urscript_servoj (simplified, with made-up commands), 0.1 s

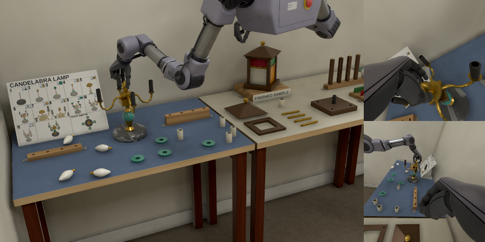R joints 4 47 129 83 -83 -6, 395 -256 376, -21 25 -94, 66 75 5, 0, tips 15 41 124, 21 51 125, 5 49 125, -12 41 60, -27 39 55. L joints 21 7 91 12 -75 -7, 591 302 251, 0 0 -100, -99 13 0, 33, tips 15 -23 124, 23 -71 126, 5 -71 126, -11 -40 65, -27 -38 59. Torso joints 710. Base. Camera -943 1234 831, 71 -58 -40, -65 -76 -5
right: servoj([0.0705, 0.8252, 2.2462, 1.4443, -1.4484, -0.1039])
right: rq_move(255)
right: set_thumb([0.015, 0.041, 0.124])
right: set_index([0.021, 0.051, 0.125])
right: set_middle([0.005, 0.049, 0.125])
right: set_ring([-0.012, 0.041, 0.060])
right: set_little([-0.027, 0.039, 0.055])
left: servoj([0.3655, 0.1244, 1.5876, 0.2071, -1.3154, -0.1207])
left: rq_move(167)
left: set_thumb([0.015, -0.023, 0.124])
left: set_index([0.023, -0.071, 0.126])
left: set_middle([0.005, -0.071, 0.126])
left: set_ring([-0.011, -0.040, 0.065])
left: set_little([-0.027, -0.038, 0.059])
set_torso([0.710])
set_base([0.000, 0.000, 0.0000])

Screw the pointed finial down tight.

right: set_thumb([0.015, 0.044, 0.123])
right: set_index([0.021, 0.049, 0.124])
right: set_middle([0.005, 0.049, 0.124])
right: set_ring([-0.011, 0.041, 0.060])
left: servoj([0.3655, -0.0101, 1.5358, -0.2293, -1.2888, 0.3445])
left: set_index([0.023, -0.071, 0.125])
set_base([0.000, 0.000, -0.0001])
